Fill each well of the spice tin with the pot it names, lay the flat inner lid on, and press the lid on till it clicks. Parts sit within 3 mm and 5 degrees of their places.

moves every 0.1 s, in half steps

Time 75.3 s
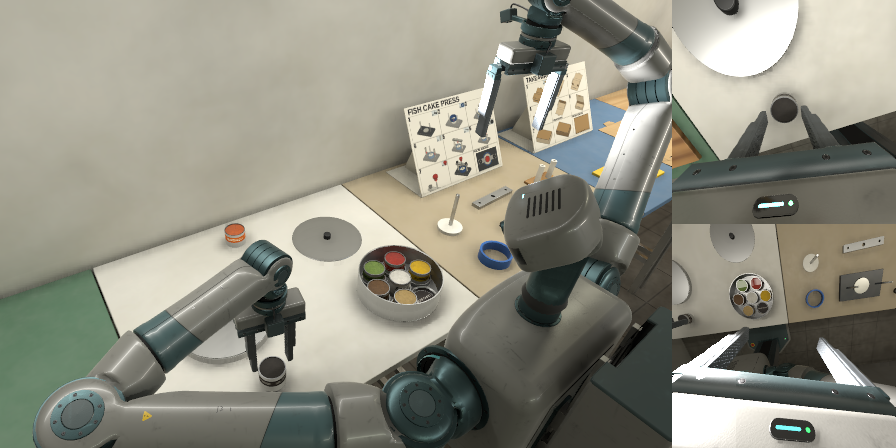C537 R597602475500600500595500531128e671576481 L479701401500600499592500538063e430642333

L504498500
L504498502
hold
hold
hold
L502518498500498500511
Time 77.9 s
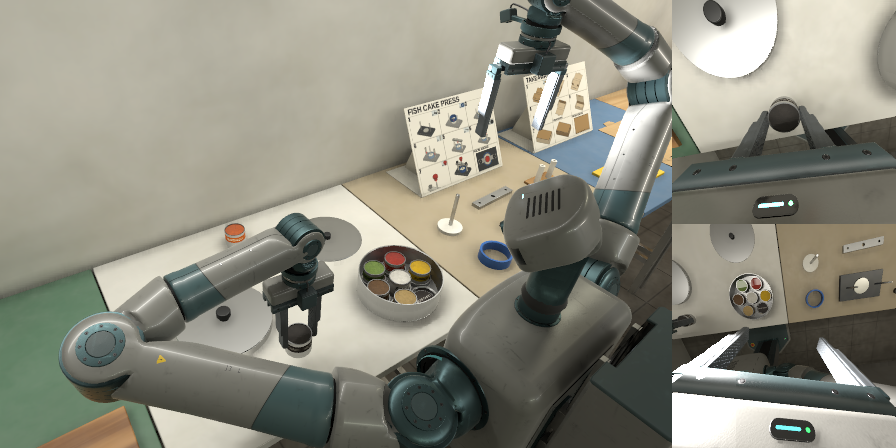C537 R597602475500600500595500531128e671576481 L492693410500600499587501550056e432632356

L612480573502480500500
L614488571502480498500
L614496573502478498500
L614498573502478498500
L614498575502478498500
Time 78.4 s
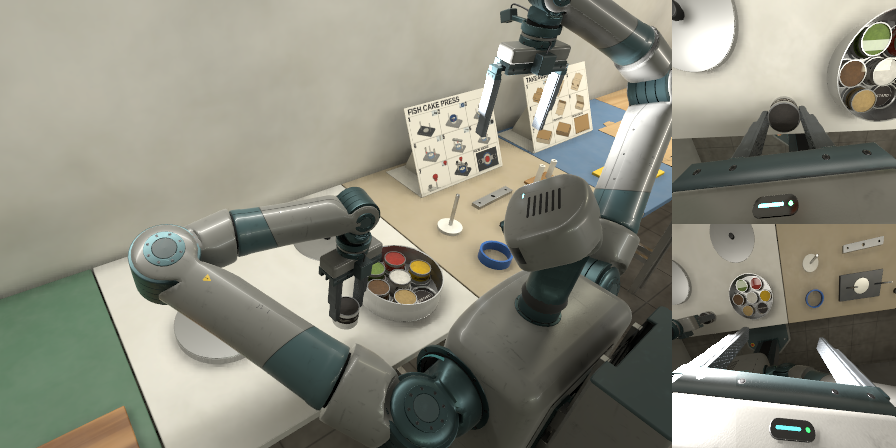C537 R598602476500600500595500531128e671576481 L520690429499600499576501565056e445621390

L614498575502480498500
L614500575502480500500
L614500573502478500500
L612498573502478498500
L612498573502478498500
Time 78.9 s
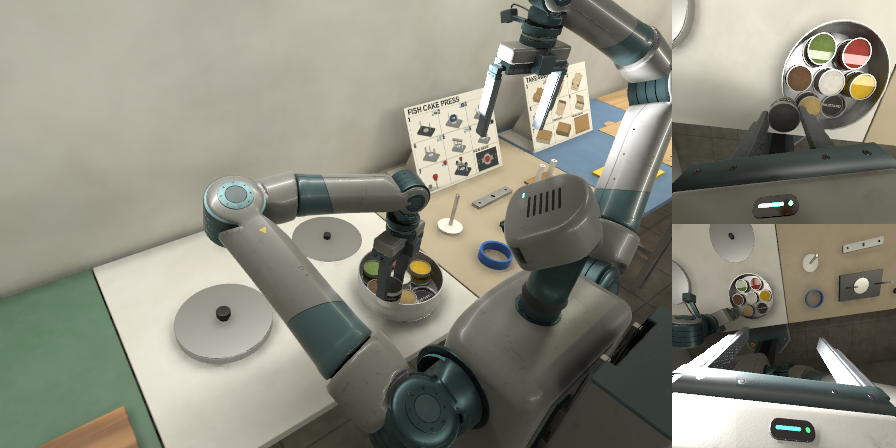C537 R598602476500600500595500531128e671576481 L545690446499600499564501577056e467616417

L610498573502480498500
L606500570502480500500
L589506559502478500500
L568516545504478498500
L540544529504480498500e540518529
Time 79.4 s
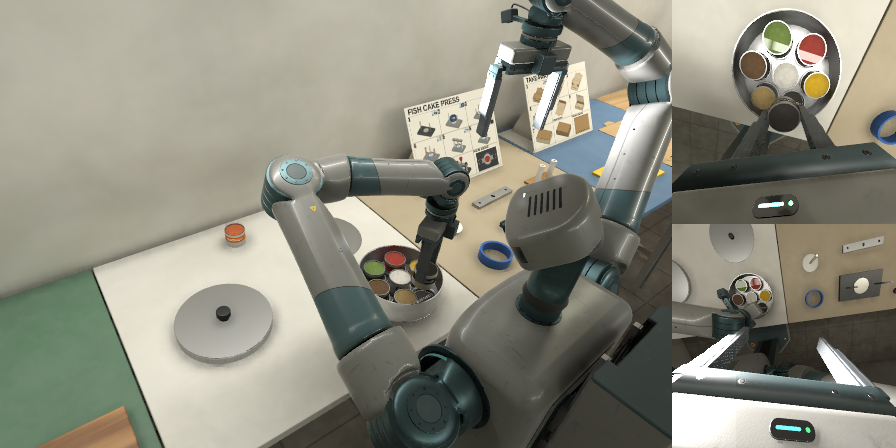C537 R598602476500600500595500531128e671576481 L567691461499600499550502586056e489615432

L521568516502484498500e522532524
L509572507
L504556502
L502532500502498500500
hold
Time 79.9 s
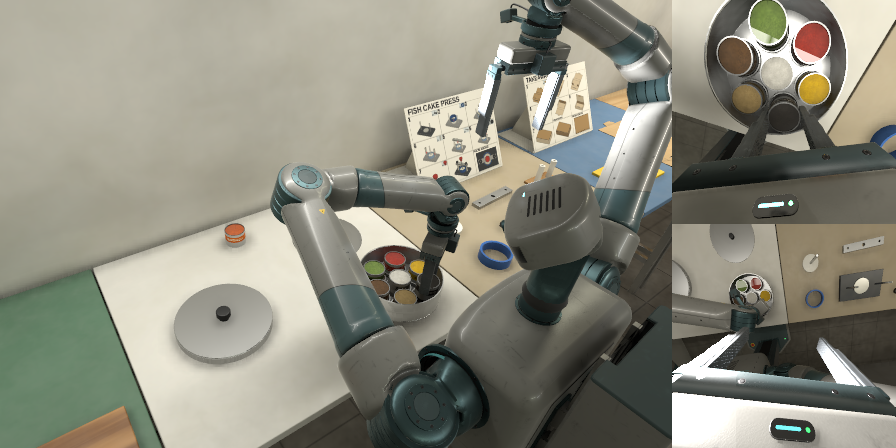C537 R598602476500600500595500531128e671576481 L570704463500600499544501590056e492621436

hold
hold
hold
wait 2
L498498496
L498498494
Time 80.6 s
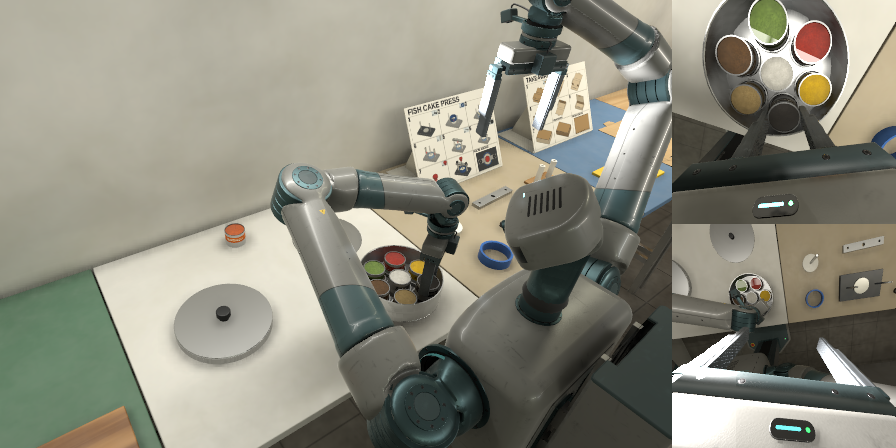C537 R598602476500600500595500531128e671576481 L570705463500600500543500590056e492621436

hold
hold
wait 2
L500500498
L498504498
L498508498
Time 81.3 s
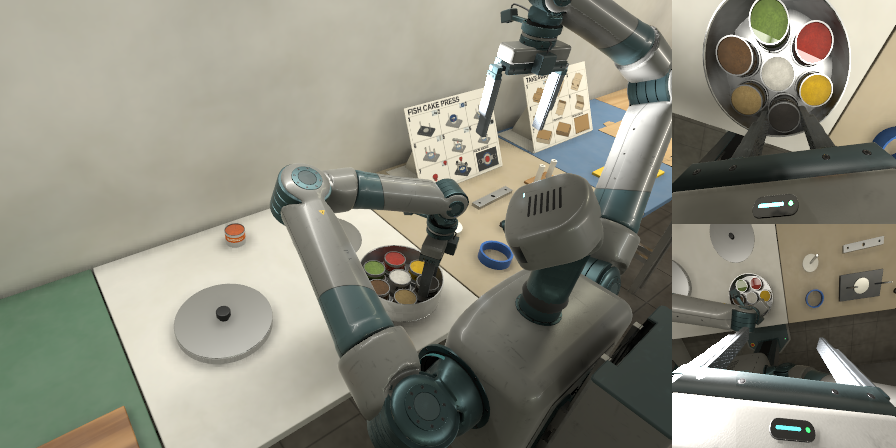C537 R598602476500600500595500531128e671576481 L570705463500600500543500590056e491621436

L500510498
L500512498
L500512496
L500512496
L500508496
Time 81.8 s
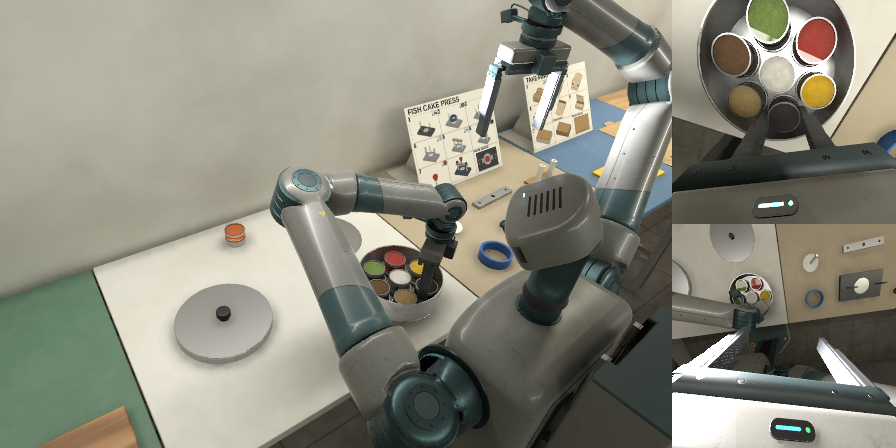C537 R598602476500600500595500531128e671576481 L570708463500600500543500590056e491623437

hold
L500500498
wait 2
L500500498500500500515
L500500498500500500507
hold
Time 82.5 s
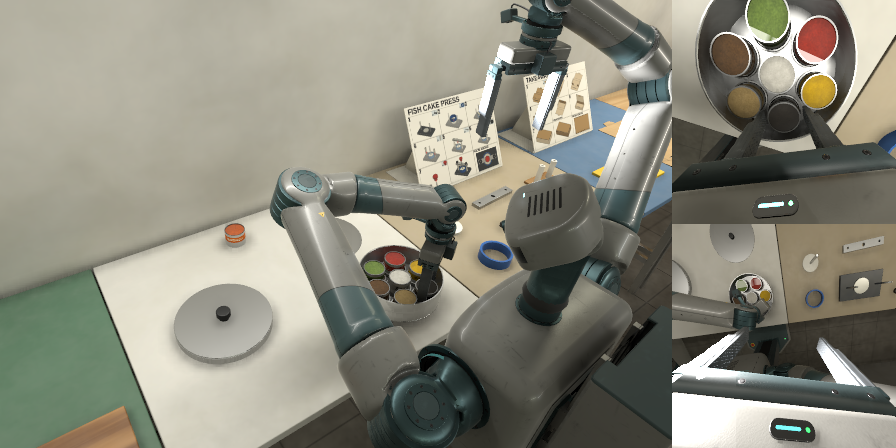C537 R598602476500600500595500531128e671576481 L570709463500600499543500590063e491624437

hold
L500494496
L500478496
L498458498
L496436502
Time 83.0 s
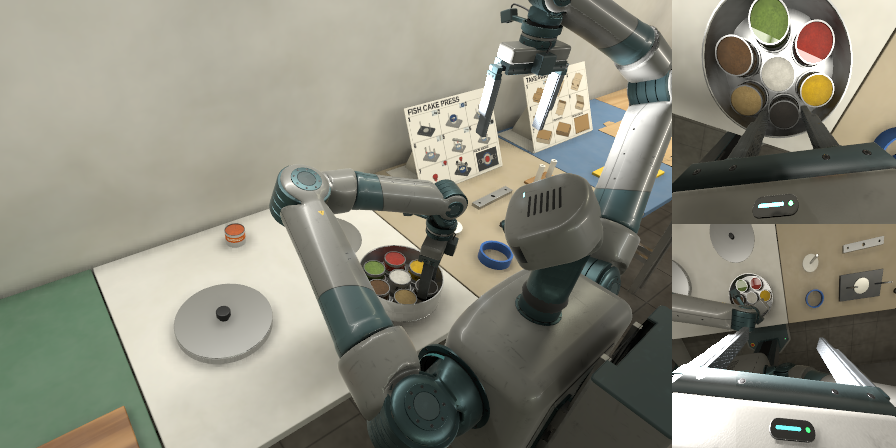C537 R598602476500600500595500531128e671576481 L570704463500600500543500590063e491622436

L491426509
L476438520
L461460533
L438480553
L423492570500502500500
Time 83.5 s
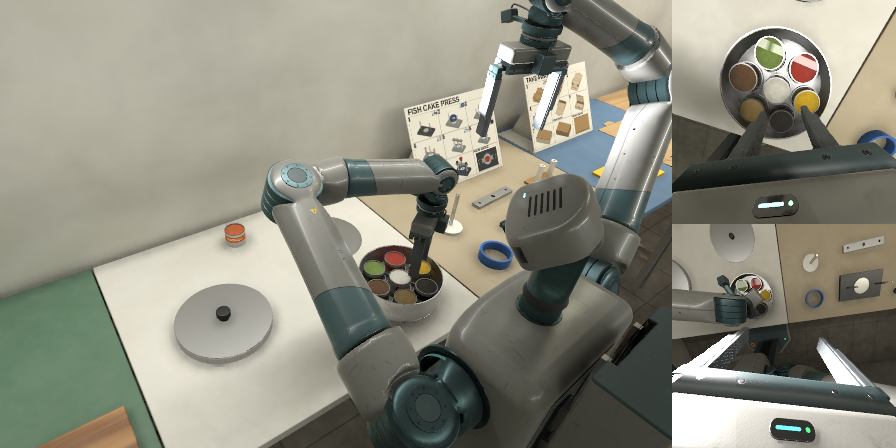C537 R598602476500600500595500531128e671576481 L562694471500600499544500590063e488618433

L412498581
L410500584e473522492
L409498584e479518494
L410498584e486518497
L409498584e492522503
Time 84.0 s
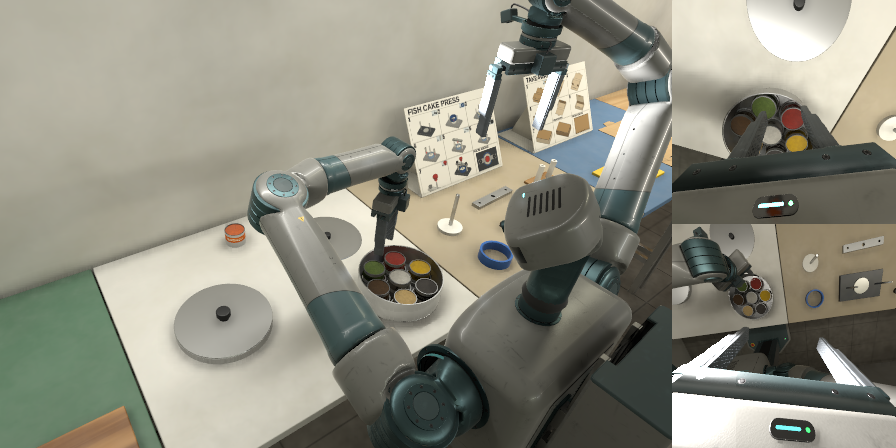C537 R598602476500600500595500531128e671576481 L542694490501600499544501590063e481622431

L409500586e498524506
L409500586502502502500e505524510
L409502584e513524515
L410506584e522526520
L410512584e530534526
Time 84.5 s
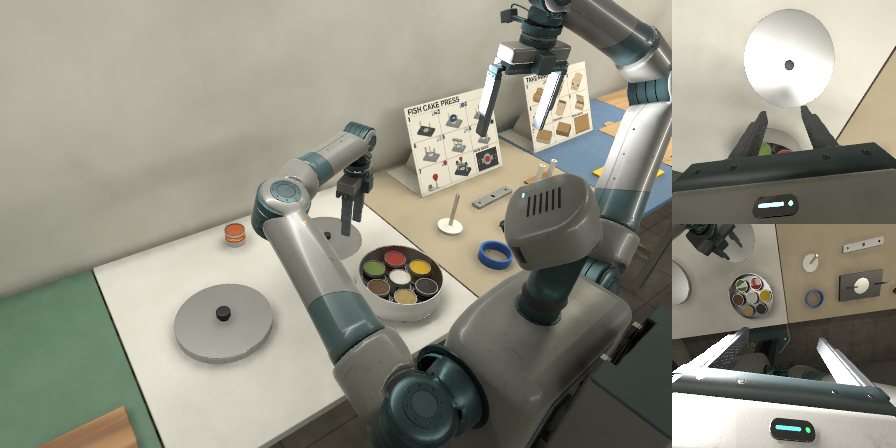C537 R598602476500600500595500531128e671576481 L521695510501600499545501589063e483628433

L414520579e539536531
L423530570e543542531
L444542553e538540525
L465550533502502502500
L483548515
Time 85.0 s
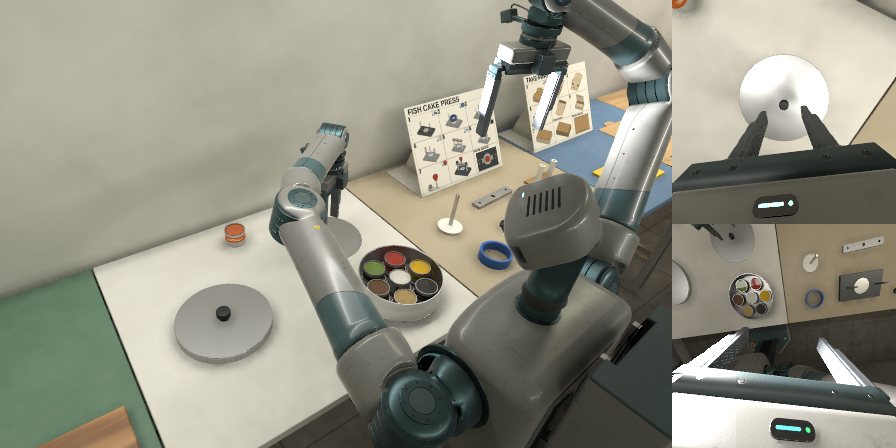C537 R598602476500600500595500531128e671576481 L507704523501600499546501589063e490636439

L494540504
L500524498
L500510498
hold
hold
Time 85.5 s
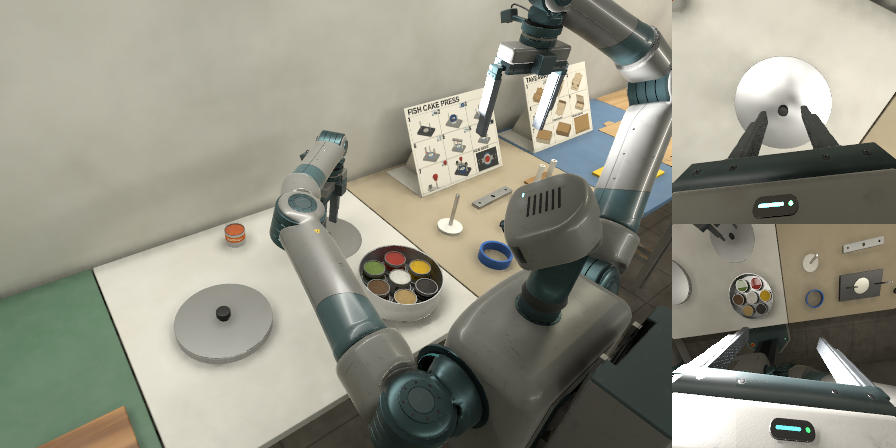C537 R598602476500600500595500531128e671576481 L507708523500600499546501589063e490639440

L502500496502500500482
L502514496
L500530496
L500538496
L500536496
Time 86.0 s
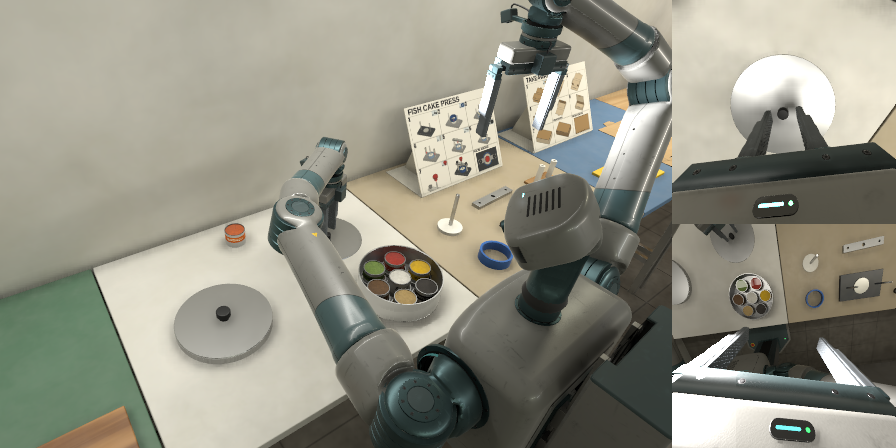C537 R598602476500600500595500531128e671576481 L507713523500600500546500589045e489642439

L502522496
L502510496
hold
hold
hold
L500498498500500500460
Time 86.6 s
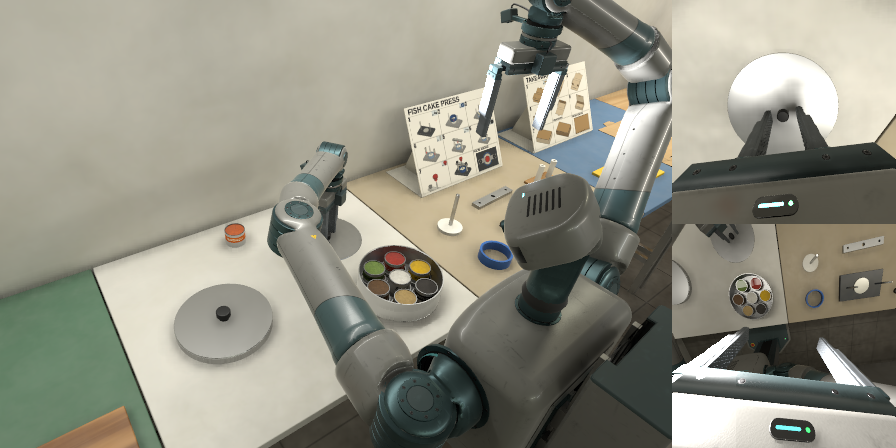C537 R598602476500600500595500531128e671576481 L507716523500600500546500589045e489644439

L500498498500500500460
L500498496500500500470
hold
L500494496
L500480496
L502458496
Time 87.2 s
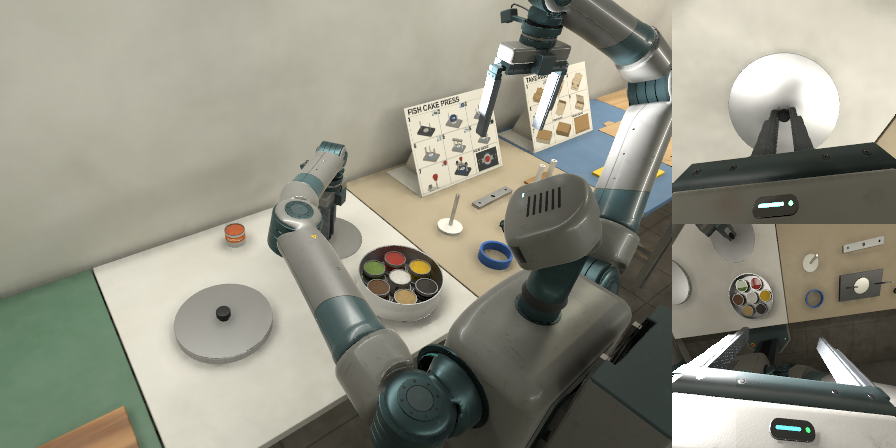C537 R598602476500600500595500531128e671576481 L507715523500600500546500589021e489644439

L507432489e506460500
L516416479e497448490
L533416457e480444482
L553428435e468448473
L567446416e461454469
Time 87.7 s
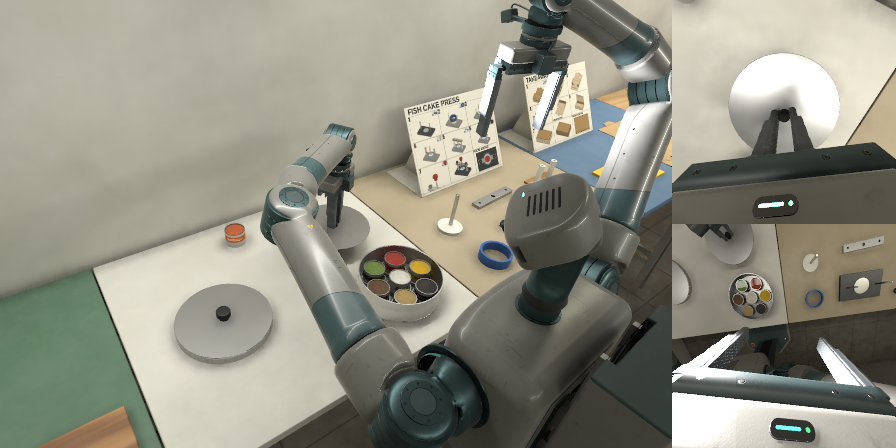C537 R598602476500600500595500531128e671576481 L513700517499600500546500589021e485632436

L579462407e466462471
L584476401e472468474
L588486399
L588492399
L588498399
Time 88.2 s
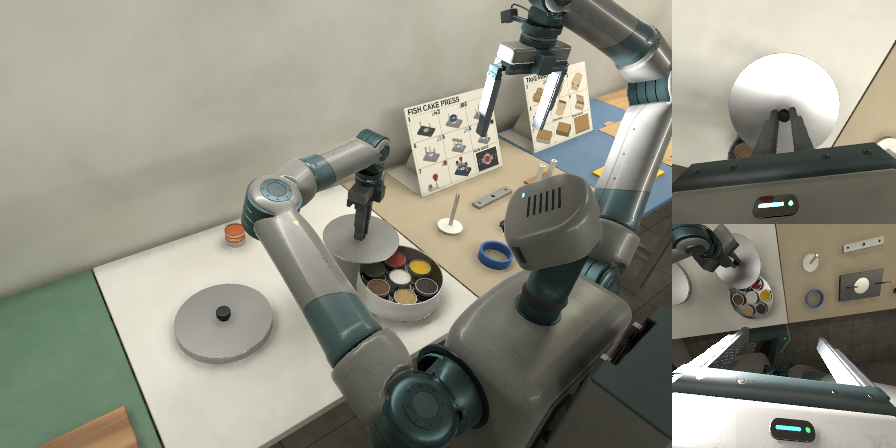C537 R598602476500600500595500531128e671576481 L531694496499600501546500589021e478624429

L586500399
L586502399e506482498
L581506405e512482501
L573510416
L553514437
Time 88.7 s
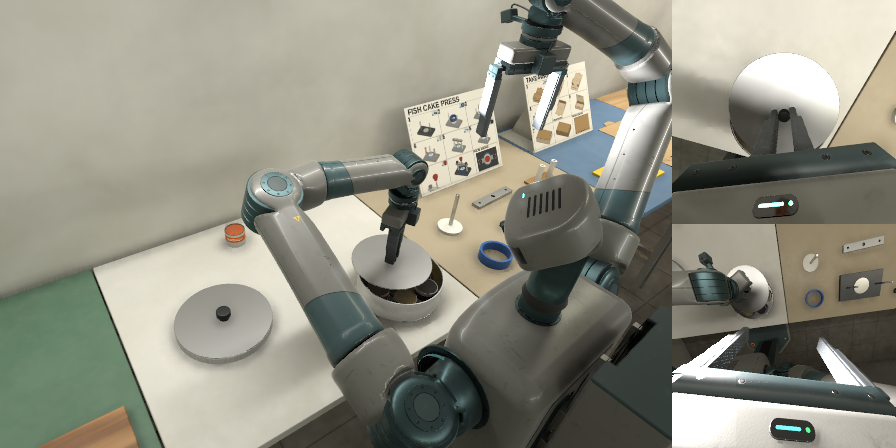C537 R598602476500600500595500531128e671576481 L550696475499600501546500589021e479620428

L535516459
L516514479
hold
hold
hold
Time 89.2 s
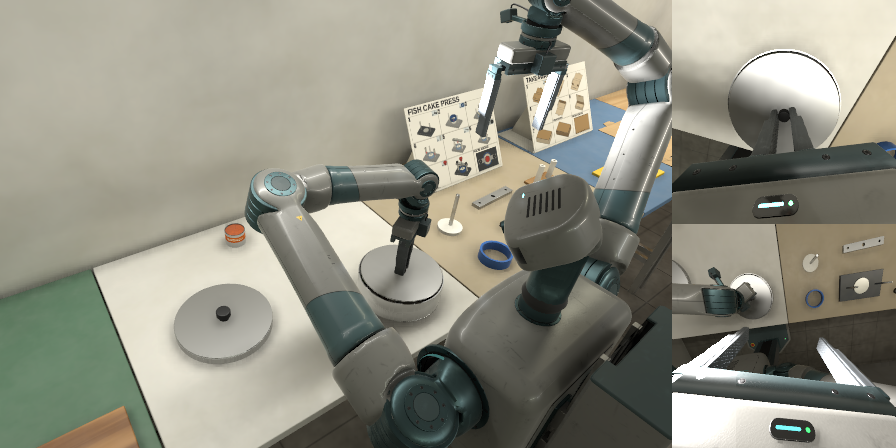C537 R598602476500600500595500531128e671576481 L554698470500600500546500589021e480621429

hold
L500498498
L500502500
L500506500
L500510498
L500510498
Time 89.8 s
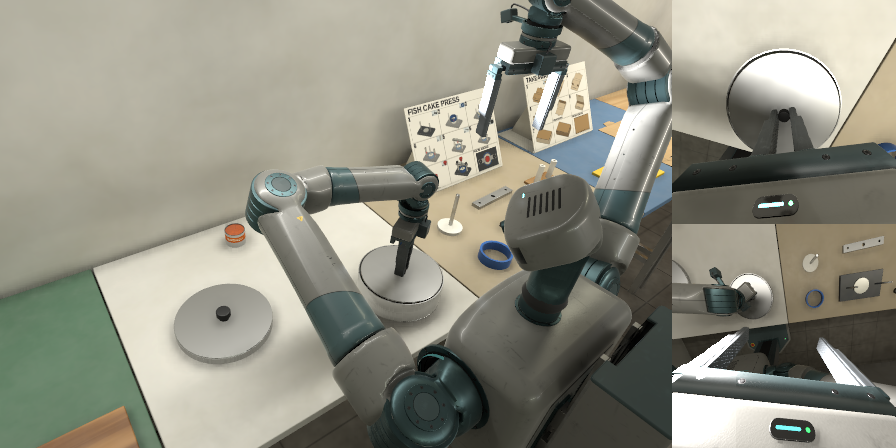C537 R598602476500600500595500531128e671576481 L554700471500600500546500589021e481621430

L500512496
L500512496
L500512496
L502510498
L502506498
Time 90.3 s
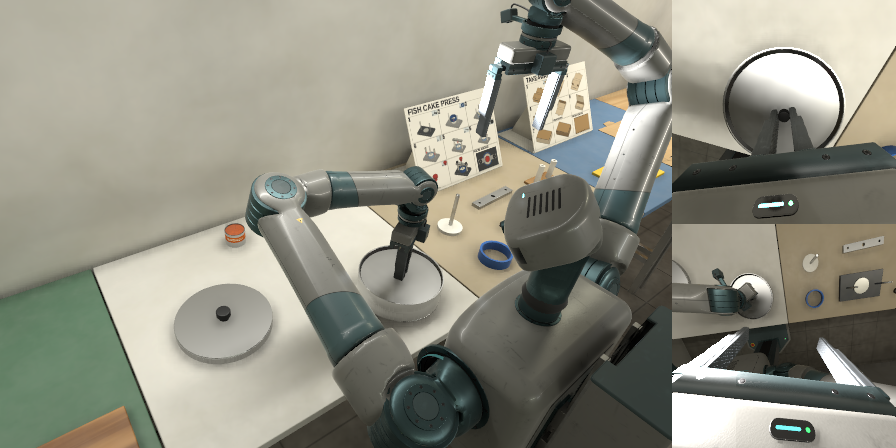C537 R598602476500600500595500531128e671576481 L554703471500600500546500589021e480623430

hold
hold
hold
L500500496500500500525
hold
hold
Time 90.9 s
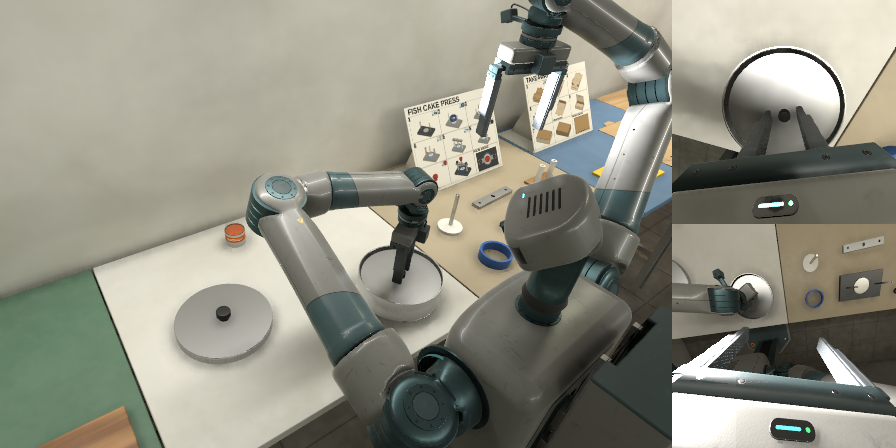C537 R598602476500600500595500531128e671576481 L554703471500600500546500589046e481624431

hold
L498496498
L498480498
L496460496
L485448493
L467448487
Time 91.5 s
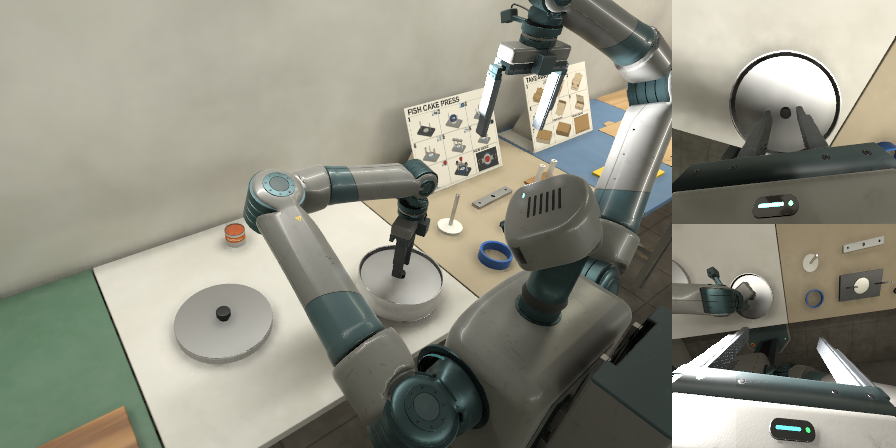C537 R598602476500600500595500531128e671576481 L553697470500600500546500589046e480621429

L436462479
L407480469
L385494463e410504427
L372500460e407508417
L370498460
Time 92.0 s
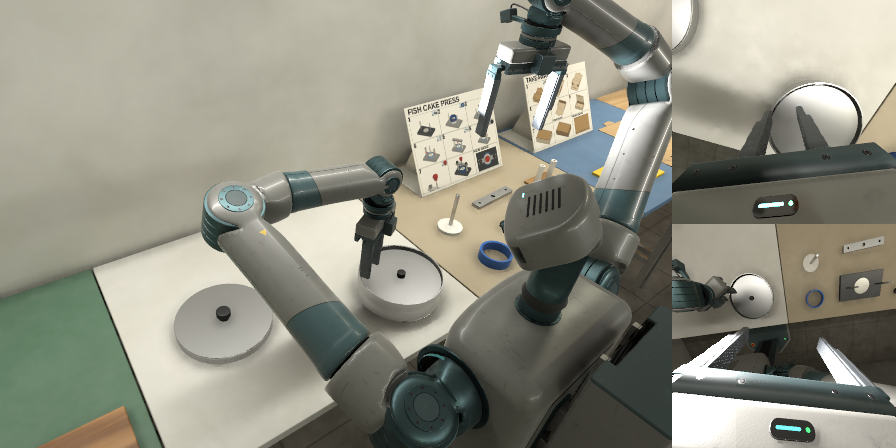C537 R597602476500600500595500531128e671576481 L533693464500600500546500589046e464619415

L370498458
L370498458
L370500458
L368500459
L368498459e442516400
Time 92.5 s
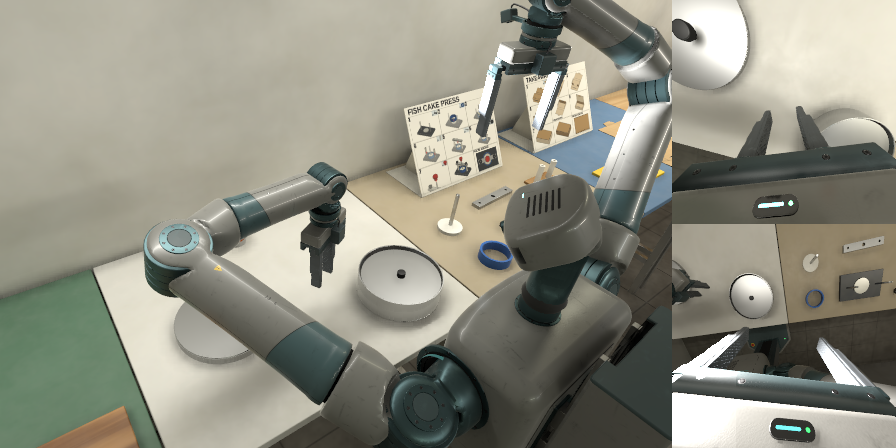C537 R598602476500600500595500531128e671576481 L501693455501600500546500589046e446624393

L368498459e450516404
L370498458e456514403
L370500460
L370502460
L370504460
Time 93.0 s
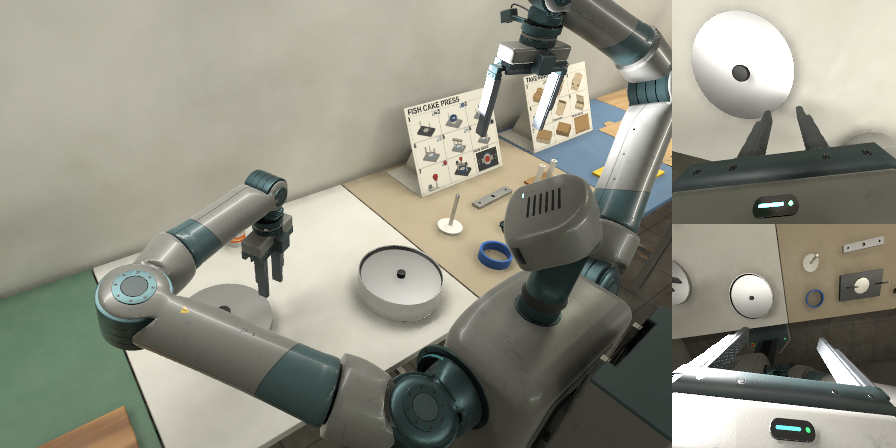C537 R598602475500600500595500531128e671576481 L471694446501600500546500589046e436628371

L372508460
L380516462
L397524466
L428530476
L459532487e494516480
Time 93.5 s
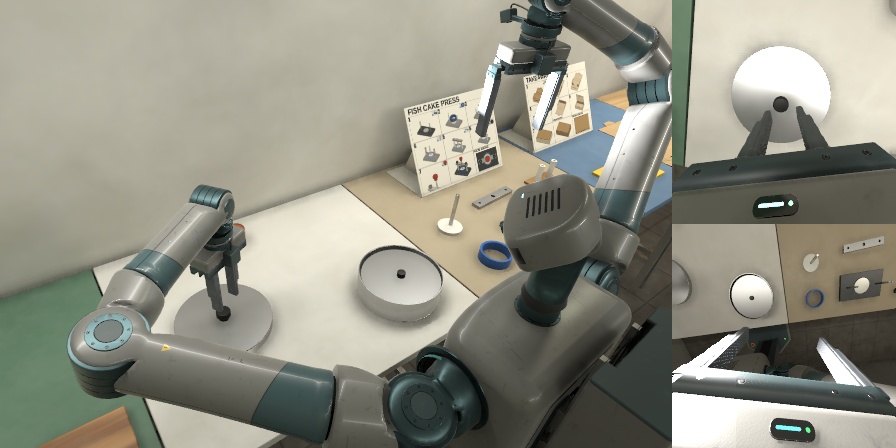C537 R597602475500600500595500531128e671576481 L448699439501600500546500589046e431634356

L484524495e497508492
hold
hold
L502498498
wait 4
L504498500
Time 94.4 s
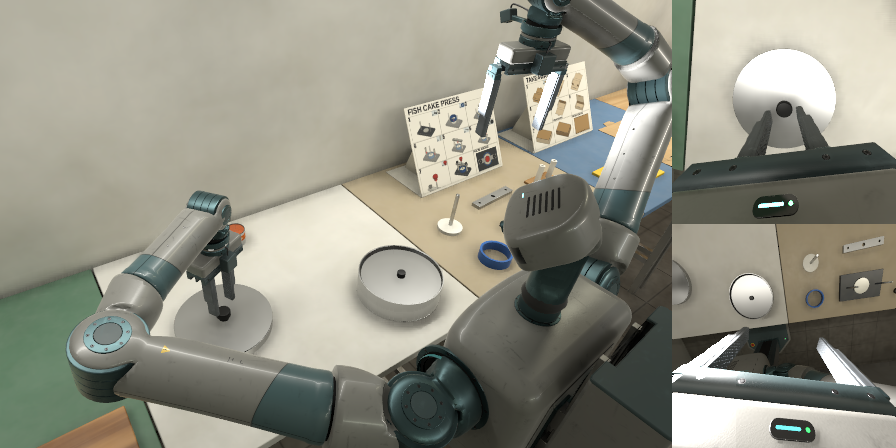C537 R597602475500600500595500531128e671576481 L447701439500600500546500589046e431635355

hold
hold
hold
L502508498500500500508
L502520498
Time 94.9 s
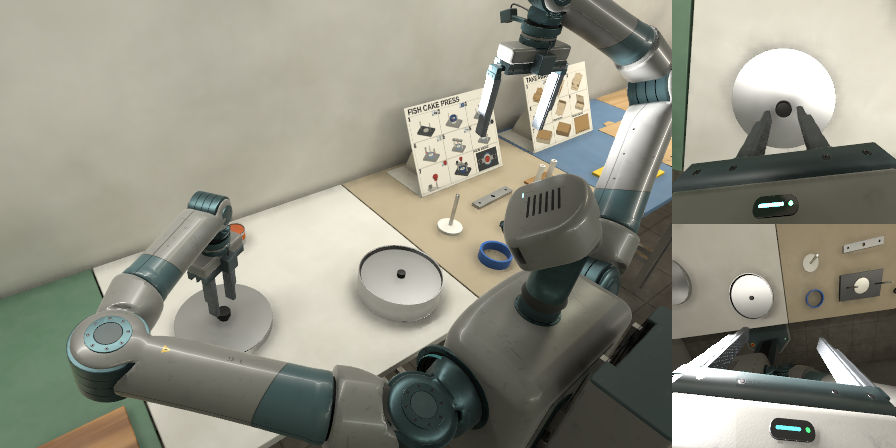C537 R597602475500600500595500531128e671576481 L447702439500600500546500589048e431635355

L502536498
L500546500
L500544500
L500532498
L502516498
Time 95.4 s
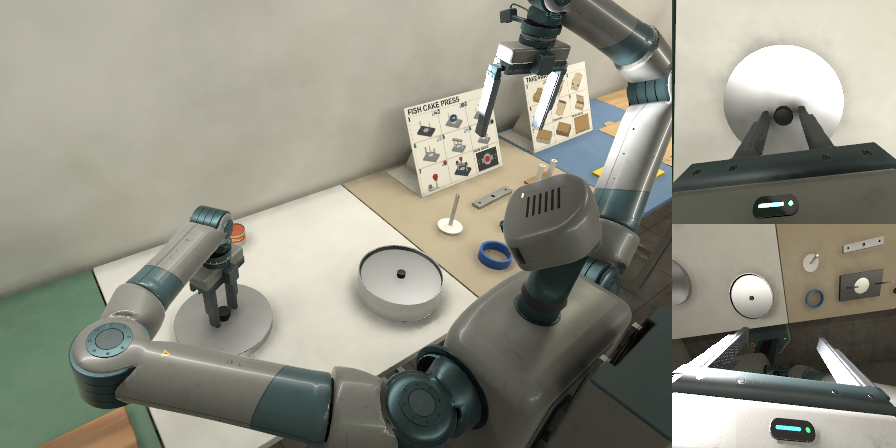C537 R597602476500600500595500531128e671576481 L447711439500600499546500589054e431640356

L502506498
hold
hold
hold
L502498498500500500460
L502498498500500500460
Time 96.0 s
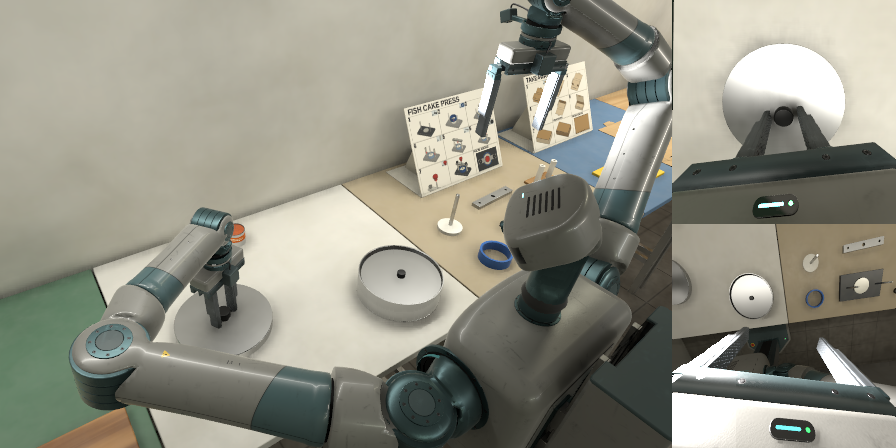C537 R597602475500600500595500531128e671576481 L447712439500600500546500589048e430640356

L502498500500500500460
L500498500500500500490
L502494500500500500490
L502478500500500500490
L508458499
L523432506e507462513
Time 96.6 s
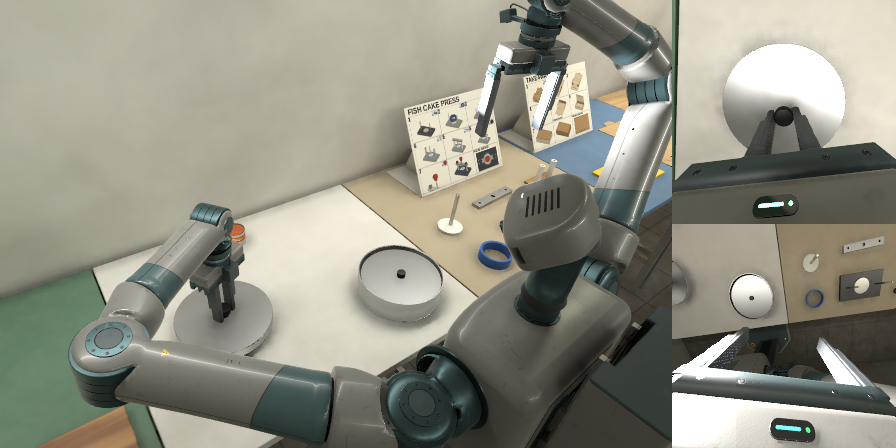C537 R597602476500600500595500531128e671576481 L448707439500600500546500589033e431639356

L545416510
L574418520
L596430526
L613448531
L621462534e524464572
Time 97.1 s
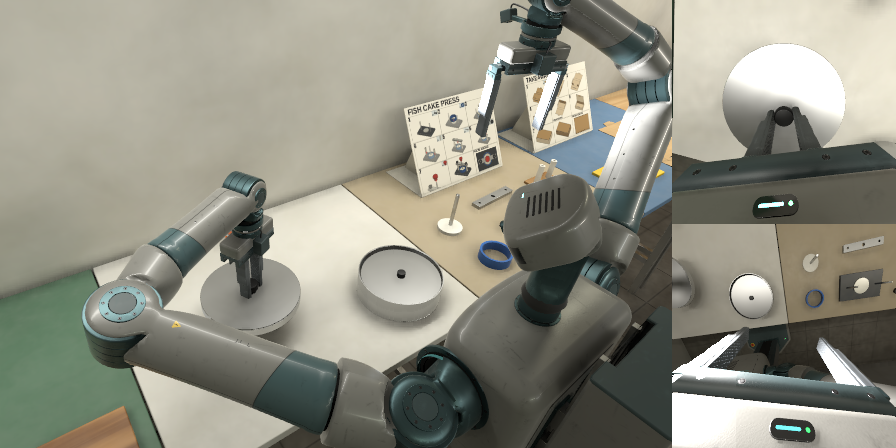C537 R597602475500600500595500531128e671576481 L466692445500600499546501589033e434630365

L625476534e529468580
L627486534e533472586
L627492534e537478589
L627496536e544480595
L627498536e550482596
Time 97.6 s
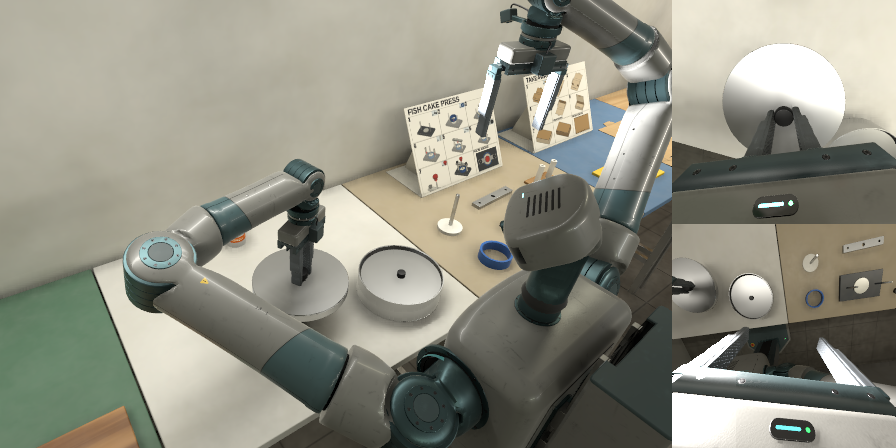C537 R598602476500600500595500531128e671576481 L492690452500600499546501589033e442623384

L627498536
L627496534
L627496534
L627496534
L627498534
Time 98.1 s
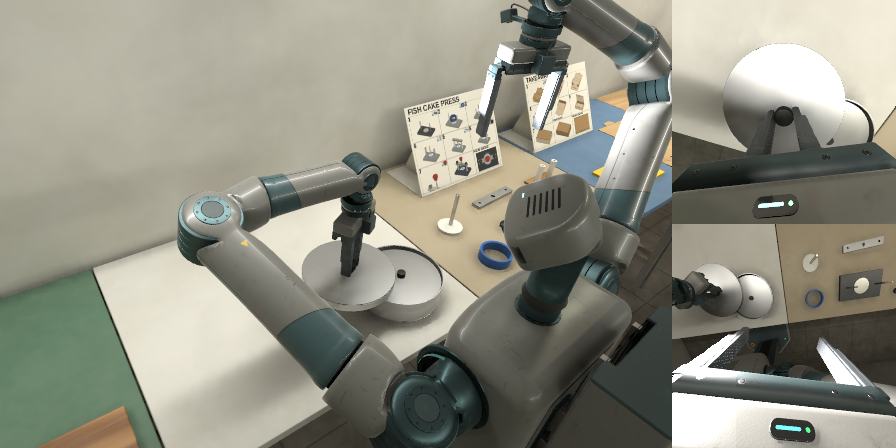C537 R598602476500600500595500531128e671576481 L523690462500600499546501589033e456619406

L627498534e585484585
L625498534
L619500530
L609504527
L580512520
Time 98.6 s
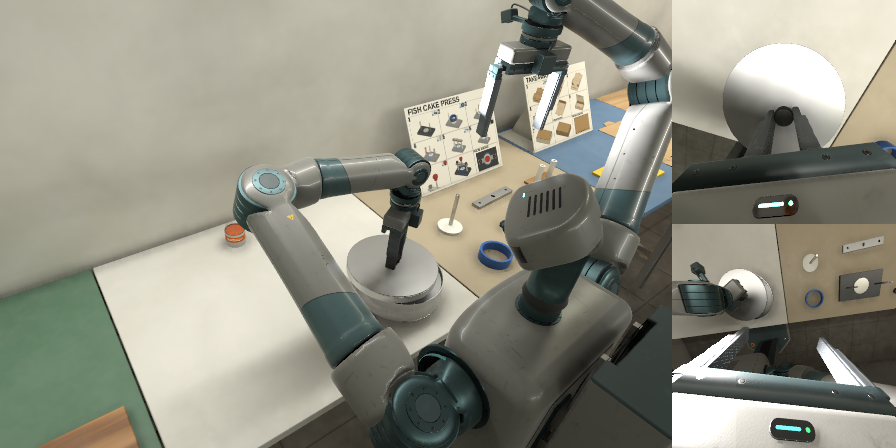C537 R598602476500600500595500531128e671576481 L550691469500600499546501589033e476616425

L551516512
L525514506
hold
hold
L500496496
hold
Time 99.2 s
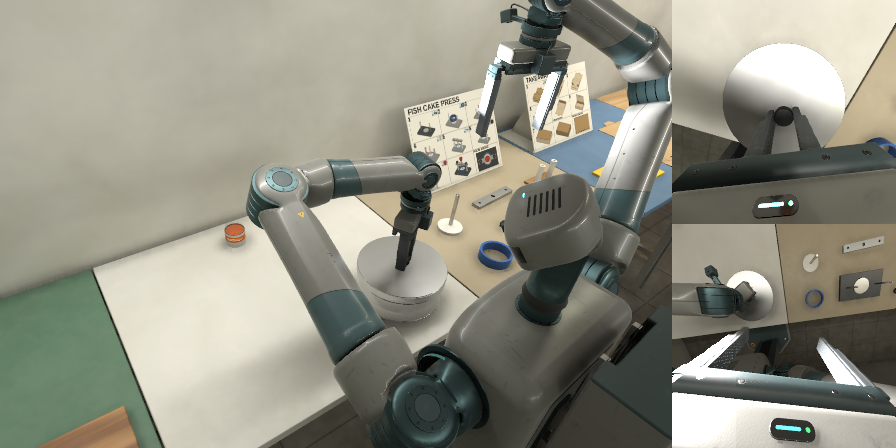C537 R598602476500600500595500531128e671576481 L555693471500600499546500589033e481618429

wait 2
L498496496
hold
L498498496
hold
L500498496
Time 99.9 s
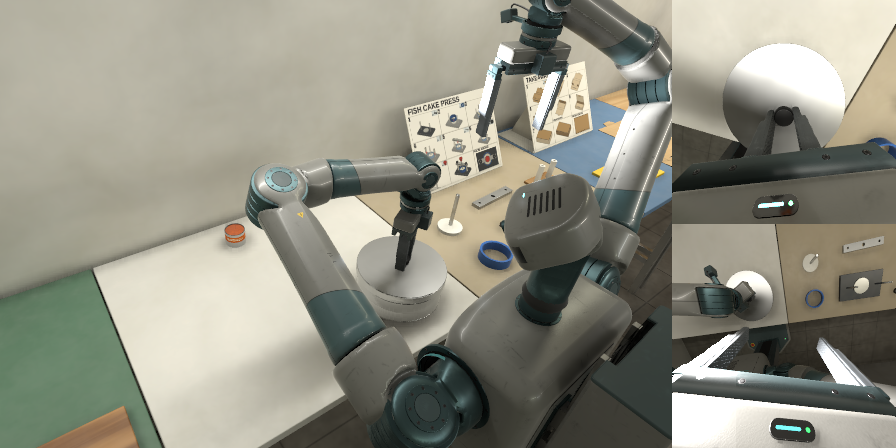C537 R598602476500600500595500531128e671576481 L554693471500600499546500589033e481618429

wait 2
L500498496
L502502496
L502506496
L502508496
L500510496
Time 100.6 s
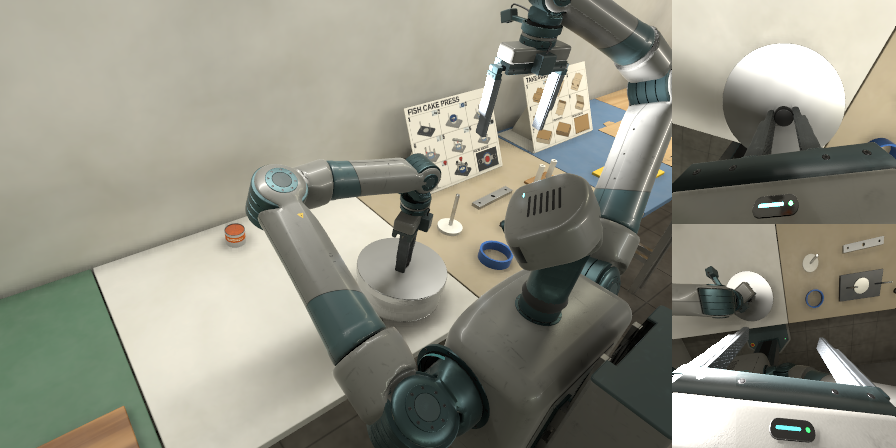C537 R598602476500600500595500531128e671576481 L554694470500600499546501589033e481618429

L500510496
L500510498
L500510498
L500512498
L500512496
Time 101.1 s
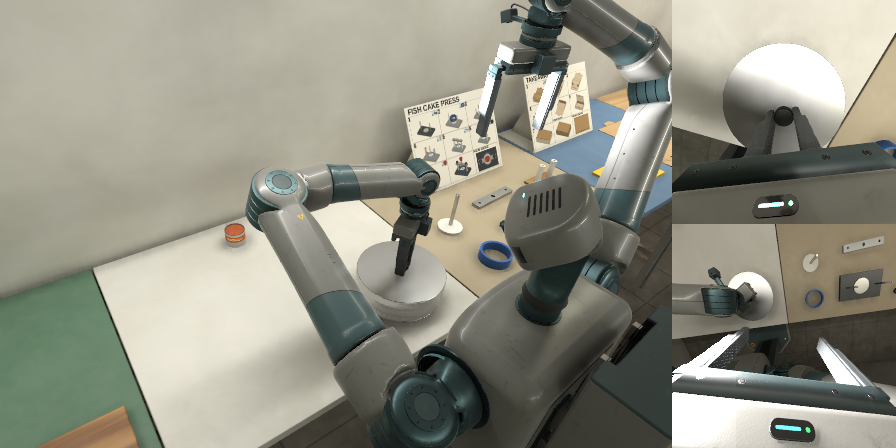C537 R598602476500600500595500531128e671576481 L555698470500600499546500589033e481620430

L500512496
L500516496
L500520496
L500522496
L500498498
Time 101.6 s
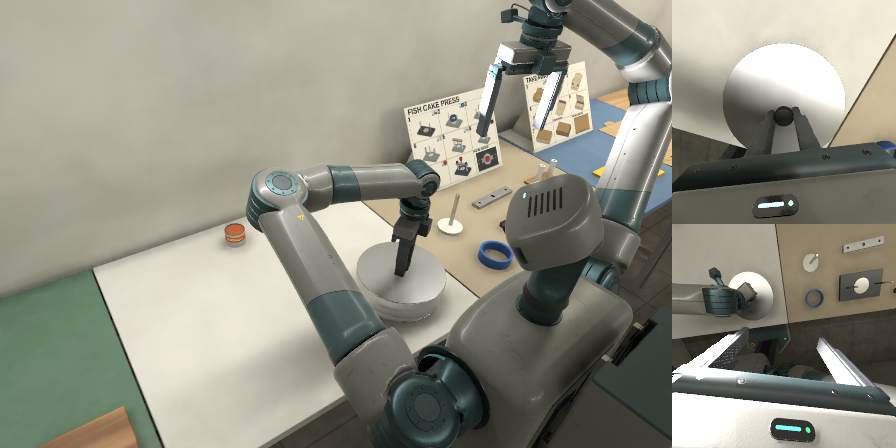C537 R598602475500600500595500531128e671576481 L555698470500600500546500589033e481620430

hold
hold
hold
hold
hold
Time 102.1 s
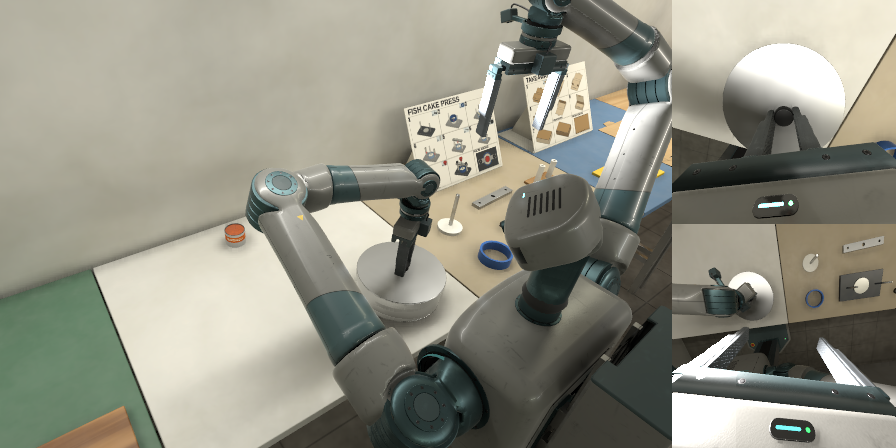C537 R598602476500600500595500531128e671576481 L555698470500600500546500589033e481620430

L500498496500500500523
hold
hold
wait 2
L500486496
L500470496
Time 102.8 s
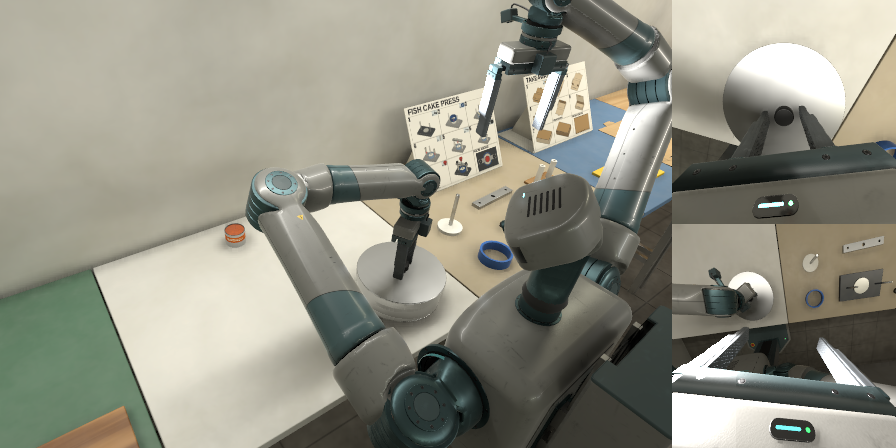C537 R598602476500600500595500531128e671576481 L555698470500600500546500589056e481620430

L498444494
L493424491
L480414474
L462414453
L444420434
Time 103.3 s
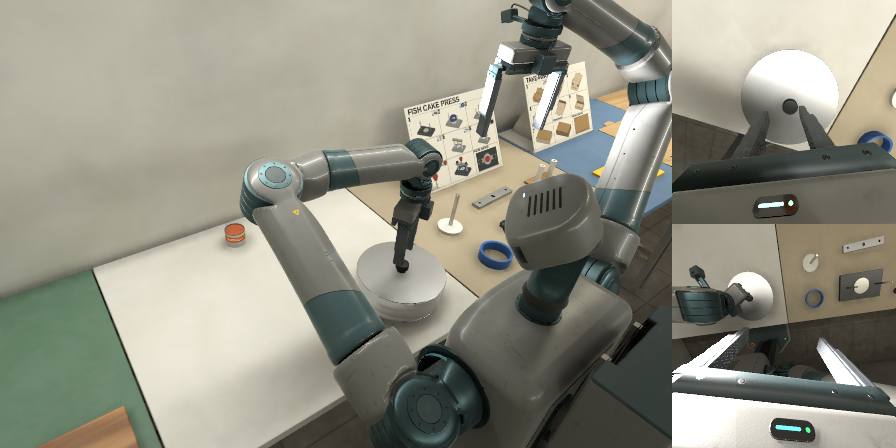C537 R598602476500600500595500531128e671576481 L551682467500600500546500589056e478612424

L436426423
L435434421
L440444425
L453454440
L464468455
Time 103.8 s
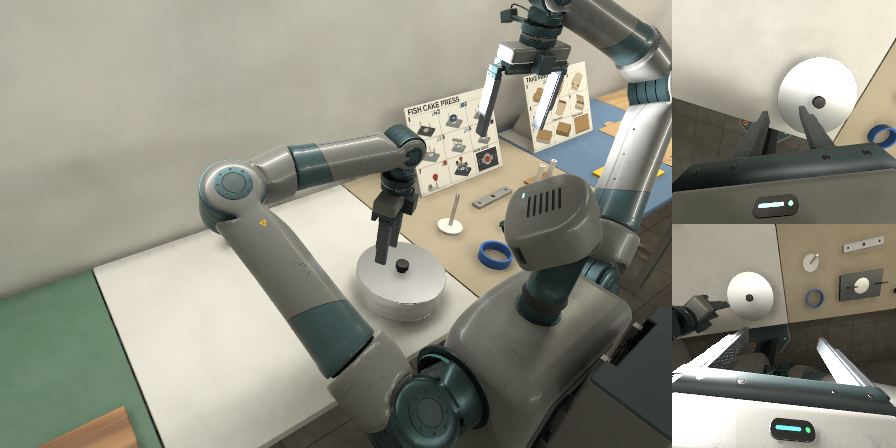C537 R598602476500600500595500531128e671576481 L538668451500600500546499589056e465604408

L480480474
hold
L496496494
L498498496
hold
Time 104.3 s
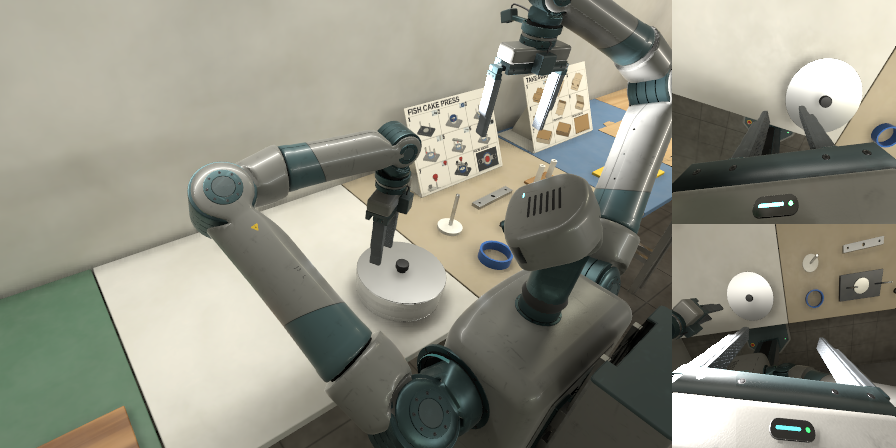C537 R598602476500600500595500531128e671576481 L535666448500600500546500589056e463604404

hold
hold
hold
hold
hold
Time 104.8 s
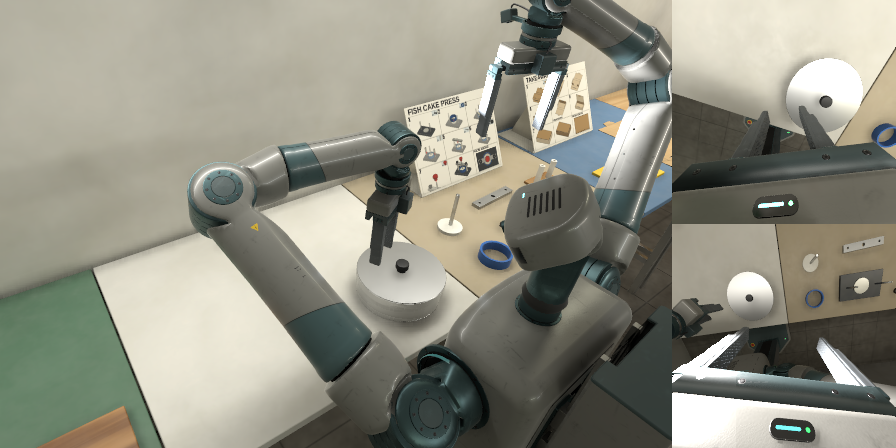C537 R598602476500600500595500531128e671576481 L535666448500600500546500589056e463604404

hold
